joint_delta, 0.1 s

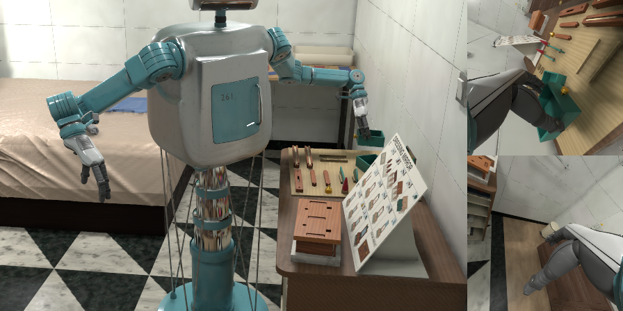R joints -46 31 74 124 79 -81 -23, 189 -540 239, -1 1 -100, 100 -1 -1, 96, tips 15 -12 123, 21 106 124, 4 106 125. L joints -40 44 59 73 101 -79 -116, 170 656 118, 27 22 -94, -65 76 -1, 81, tips 16 2 125, 21 -94 126, 4 -94 125. Torso joints 398. Base. Camera 1348 -1088 832, -70 61 -38, 66 75 1

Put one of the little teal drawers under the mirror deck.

R500500500500501500500500t500500500i500500500 L474482518628502490574485t500483501i500511501m500506500
